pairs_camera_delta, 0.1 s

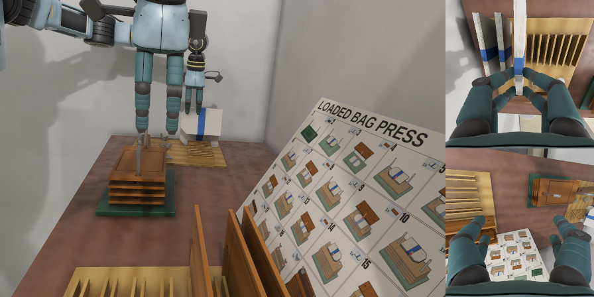R -90 -70 460, -16 78 60, -13 -62 77, 107, tips 19 -62 131, 19 61 131, -19 61 131, -19 -61 131. L -102 -132 1119, -10 93 36, 10 37 -92, 4, tips 19 9 130, 19 -11 131, -19 -10 131, -19 10 131. Base. Camera 333, 10 -96 -27

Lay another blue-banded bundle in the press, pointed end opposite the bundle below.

R: position x=+10 y=-17 z=+58 rotation rx=+0.3 ry=+0.1 rz=-0.3 grip=+1 thumb thumb_x=+0 thumb_y=+0 thumb_z=+0 index index_x=+0 index_y=+0 index_z=+0 middle middle_x=+0 middle_y=+1 middle_z=+0 ring ring_x=+0 ring_y=+0 ring_z=+0 | L: position x=+3 y=-54 z=-44 rotation rx=-9.7 ry=-1.1 rz=-1.4 grip=-4 thumb thumb_x=+0 thumb_y=-28 thumb_z=-19 index index_x=+0 index_y=+41 index_z=-35 middle middle_x=+0 middle_y=+42 middle_z=-35 ring ring_x=+0 ring_y=-41 ring_z=-35 | base forward=+0 left=+0 turn_left=+0.0
